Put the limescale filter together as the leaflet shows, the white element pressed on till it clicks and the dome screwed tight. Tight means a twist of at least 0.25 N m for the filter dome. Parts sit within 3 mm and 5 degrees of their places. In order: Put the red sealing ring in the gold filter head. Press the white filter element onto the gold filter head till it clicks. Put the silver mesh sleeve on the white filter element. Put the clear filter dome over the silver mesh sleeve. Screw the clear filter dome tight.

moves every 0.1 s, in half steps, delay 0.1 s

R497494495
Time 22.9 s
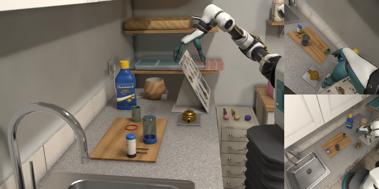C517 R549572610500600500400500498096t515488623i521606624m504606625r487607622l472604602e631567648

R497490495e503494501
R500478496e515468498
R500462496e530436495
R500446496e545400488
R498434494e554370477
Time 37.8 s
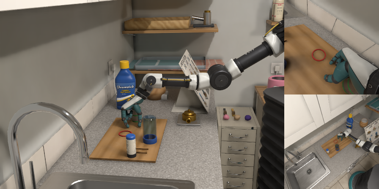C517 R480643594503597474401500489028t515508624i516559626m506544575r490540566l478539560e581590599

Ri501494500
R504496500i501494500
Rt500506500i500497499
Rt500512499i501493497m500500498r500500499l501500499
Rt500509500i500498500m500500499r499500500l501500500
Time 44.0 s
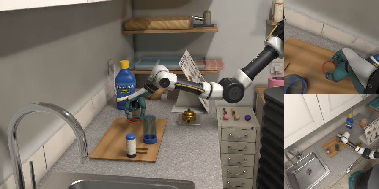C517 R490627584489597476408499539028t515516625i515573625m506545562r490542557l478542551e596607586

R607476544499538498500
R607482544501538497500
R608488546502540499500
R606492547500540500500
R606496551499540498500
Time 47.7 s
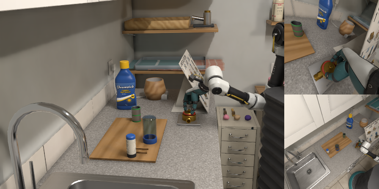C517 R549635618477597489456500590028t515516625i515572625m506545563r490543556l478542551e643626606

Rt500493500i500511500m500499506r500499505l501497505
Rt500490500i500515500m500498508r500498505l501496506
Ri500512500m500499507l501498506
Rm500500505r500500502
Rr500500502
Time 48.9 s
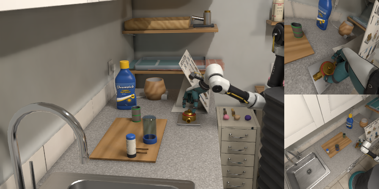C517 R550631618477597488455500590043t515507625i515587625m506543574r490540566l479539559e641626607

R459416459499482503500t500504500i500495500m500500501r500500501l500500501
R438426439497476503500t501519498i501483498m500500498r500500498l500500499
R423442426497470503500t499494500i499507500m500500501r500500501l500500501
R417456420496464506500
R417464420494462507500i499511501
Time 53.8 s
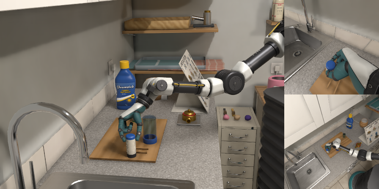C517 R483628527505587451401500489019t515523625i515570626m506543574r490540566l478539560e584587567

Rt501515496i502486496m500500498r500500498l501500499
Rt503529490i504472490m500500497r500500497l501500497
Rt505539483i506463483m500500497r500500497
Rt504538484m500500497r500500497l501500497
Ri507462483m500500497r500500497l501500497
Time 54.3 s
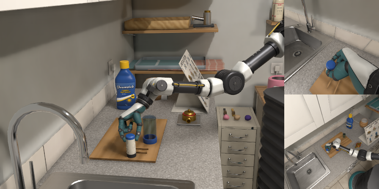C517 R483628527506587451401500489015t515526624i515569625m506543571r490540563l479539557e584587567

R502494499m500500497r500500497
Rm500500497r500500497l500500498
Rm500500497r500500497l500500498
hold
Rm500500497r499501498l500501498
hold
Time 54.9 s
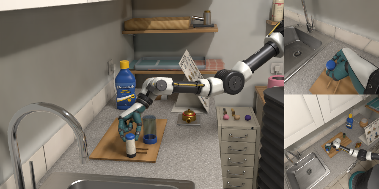C517 R483628527506587451401500489015t515526624i515569625m507544566r491540558l479539553e584587567

hold
R504496498m500501498r500501499l500501499
R504492498
R504476500
R503452503500502500500m500501500r500501499l500501500
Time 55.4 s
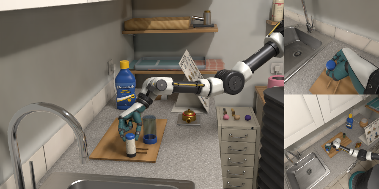C517 R483627527506587451401500489016t515526624i515569625m507545563r490541557l478541551e584587567

R502422514500508500500
R503402529500516500500
R508394551500526500500
R515398567500532500500
R523408581500536500500
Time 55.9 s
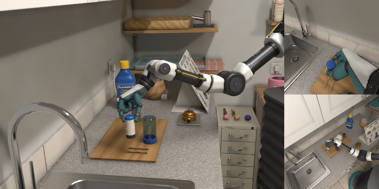C517 R484606536498587450400500505016t515526624i515569625m507545563r490542556l478542551e586590567

R533418588500538500500
R543436593500540500500
R549450592502542499500
R556464592502542499500
R559474588502542499500
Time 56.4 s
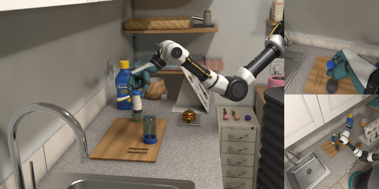C517 R493592558481586454407499537016t515526624i515569625m507545563r490542556l478542551e590597571

R562486585499542498500
R564492581499542498500
R567500578502542499500
R569504577502544499500
R572510574502544499500
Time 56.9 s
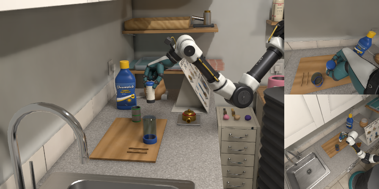C517 R507591578466586462425500567016t515526624i515569625m507545563r490542556l478542551e598606574

R574514573502544499500
R576522572502542499500
R578526572502542499500
R582530572499542498500
R586534570499542498500
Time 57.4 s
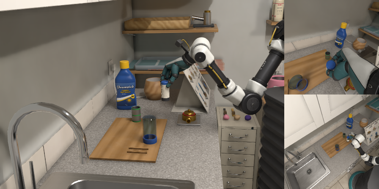C517 R524596596455586476453500588016t515526624i515569625m507545563r490542556l478542551e610615579

R588540571501542497500
R590546569502540499500
R588550565502536499500
R586554559502530499500
R569550547502524499500
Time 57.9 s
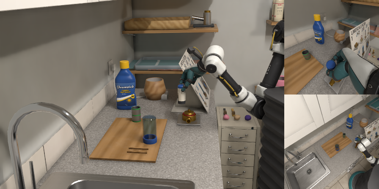C517 R544608613450586491482500598016t515526624i515569625m507545563r490542556l478542551e628624590

R547540530502516499500
R525524513
hold
hold
R499498498499500498500
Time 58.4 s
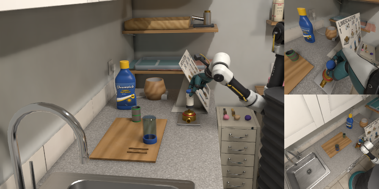C517 R551613618450586495489500599016t515526624i515569625m507545563r490542556l478542551e637626594

hold
hold
hold
R500498496
R498502496
R498508494
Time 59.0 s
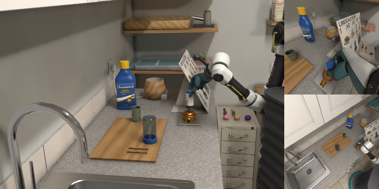C517 R551614618451587494489500599016t515526624i515569625m507545563r490542556l478542551e637626595

R498510496
R500510496
R501510497
R501510497
R499510498
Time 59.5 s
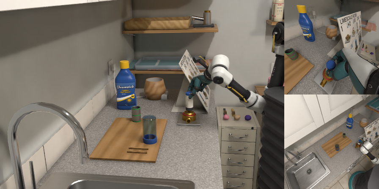C517 R550617617451587494489500599016t515526624i515569625m507545563r490542556l478542551e639627595

R499510498
R501510497
R501510497
R501510497
hold
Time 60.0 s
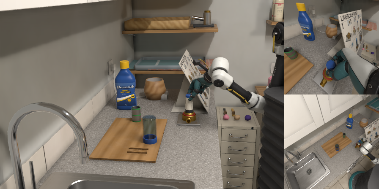C517 R550619617450587495489500599016t515526624i515569625m507545563r490542556l478542551e641627595

hold
R501500497
R501494497
R501492497
hold
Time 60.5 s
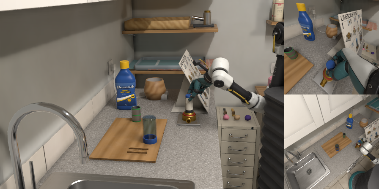C517 R550619617451587495489500599016t515526624i515569625m507545563r490542556l478542551e640627595

hold
R503492497t502529490i505470489r500501500
Rt501510498i502489498
Rt500499500i500501500r500499500
Rt500497500i500503500r500499500
Rt500496500i500505500
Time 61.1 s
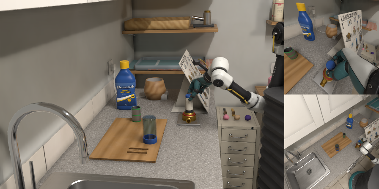C517 R550619617451587495489500599020t514524624i514571625m507545563r490542556l478542551e640627594

R504492498t501483500i501516500m500499505r500499502l501498502
R511480500t501486500i501513500m500498507r500499506l500499503
R515464500t500496500i500502500m500498507r500499505l500498506
R496450506501500502500t500496500i500502500m500500506
R465446510500500506500m500500504r500500502l500500503
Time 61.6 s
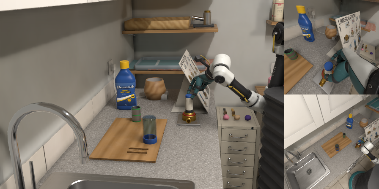C517 R552613618450586494489500599036t515511624i515582626m507543571r490541562l478539557e637626595

R426460516499498513500i500504500m500500503r500500502l501500502
R400482516498496520500r500500502
R385500516496494528500r500500502
R384510512496494532500r500500502l500500501
R385518509495494535500
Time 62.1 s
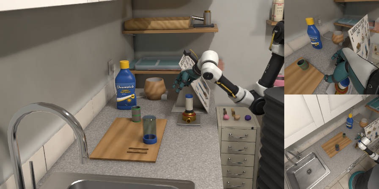C517 R529609622437577491486500599042t515507624i515586626m507543574r490540565l479539559e625623605

R388524506495494535500
R393536499494494533500
R403548491495494528500
R434554482496494521500
R465550480497496514500
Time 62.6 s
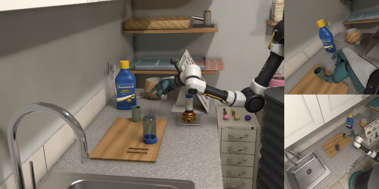C517 R504618621422560485481500598042t515507624i515586626m507543574r490540565l479539559e621621605

R489532483
hold
hold
R504498498
hold
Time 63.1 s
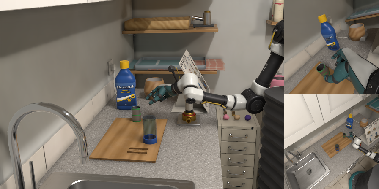C517 R503622620420558484481500598042t515507624i515586626m507543574r490540565l479539559e622622604

R495506498
R479520496
R461536495
R449542493
R446542490t500504500i500496500
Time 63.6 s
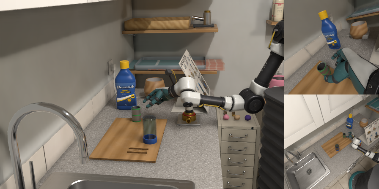C517 R496628619420558484481500598042t515507624i515586626m507543574r490540565l479539559e618620602

R450536489
R459528491t500504500i500496500
R471520493
R482512494t500509499i501491499m500500498r500500499l500500499
R491504495t500502500i500496500m500501500r500500501l501500500
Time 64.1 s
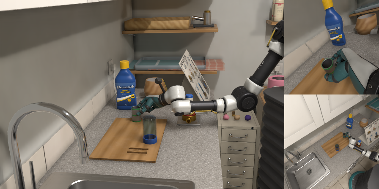C517 R487635617420558484481500598033t515513624i515579625m507543574r490540565l478539559e610617598

Rt501511499i501489499m500500498r500500498l500500498
Rt500497500i500505500m500500501r500500501l500500501
R504496498t500503500i500496500
Rt500503500i500495500l500500501
Rt501513499i501485498m500500498r500500498l500500498
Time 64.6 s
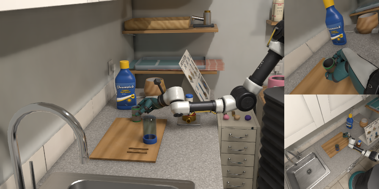C517 R486636617420558484481500598025t515518624i515573625m507543574r490540566l478539560e609616598

Rt501520496i502480495m500500497r500500497l501500497
R502496499t501521495i502480494m500500497
Rt501522495i502479494m500500497r500500497l501501497
Rm500500497r500500497
Rm500500497l500500498
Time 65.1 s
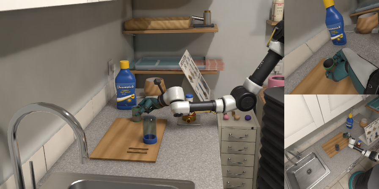C517 R486636617420558484481500598022t515520624i514571625m507543569r490540561l479540555e609616598

Rm500500497r500500497l500500498
hold
Rm500500497r500501497l500501498
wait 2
R507476497i504479495m500501498r499501499l500501499
R516456498
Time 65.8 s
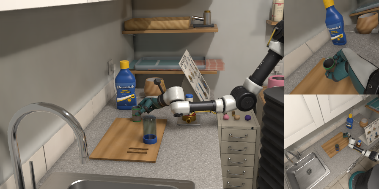C517 R486636617420558484481500598022t515520624i514571625m507544564r491541557l479541552e609616598

R540430496501502502500
R565420494501504502500m500501500r500501499l500500499
R586414492501506502500
R596418492500508500500
R601424492500510500500
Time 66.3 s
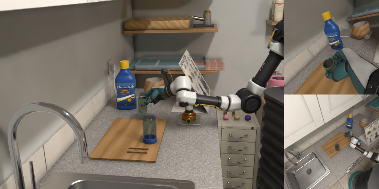C517 R499620617419557486483500599023t515520624i516571625m507545563r490542556l478542551e619621599

R605428493500510500500
R608434494500510500500
R611438495500510500500
R614444498500510500500
R617450499502510499500
